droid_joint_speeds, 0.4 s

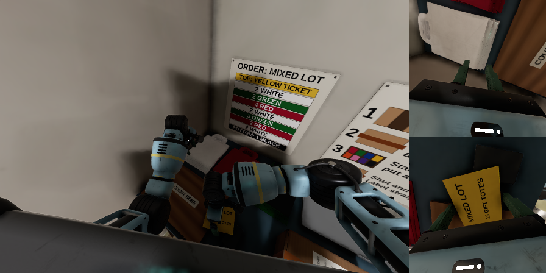R joints 78 8 -109 95 74 -80 10, 305 -16 29, -9 -16 -98, -99 13 7, 110. L joints 44 -10 0 83 -1 -103 66, 563 154 139, 28 -14 -95, -84 45 -31, 38. Torso joints 517. Base. Head 9 41. Camera 94 12 650, 74 11 -66, 15 -99 0

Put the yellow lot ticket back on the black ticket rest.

[-0.01, 0.02, 0.00, 0.01, -0.01, 0.02, -0.01, 0.03, 0.00, 0.00, 0.00, 0.00, 0.00, 0.00, 0.00, 0.66, 0.000, 0.000, 0.000, 0.000, 0.00, 0.00]
